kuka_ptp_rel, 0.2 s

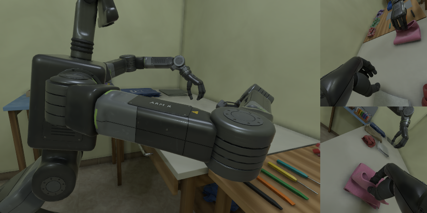R joints 93 37 -80 84 118 -62 -52, 545 -71 852, 0 15 -99, 1 99 15, 2, tips 17 34 124, 22 51 126, 9 50 127, -12 47 122, -27 49 109. L joints 118 56 -104 82 120 -54 -31, 602 267 928, 5 -7 -100, -64 77 -9, 25, tips 15 -27 124, 21 -67 125, 4 -67 125, -12 -67 122, -28 -69 109. Torso joints 174. Base. Camera 136 -632 1139, 27 93 -26, 96 -27 4

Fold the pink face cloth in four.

R: PTP_REL {A1 0.31, A2 0.50, A3 -1.65, A4 -0.11, A5 1.10, A6 0.98, A7 -1.32}
R: GRIP(0.0)
L: GRIP(25.4)
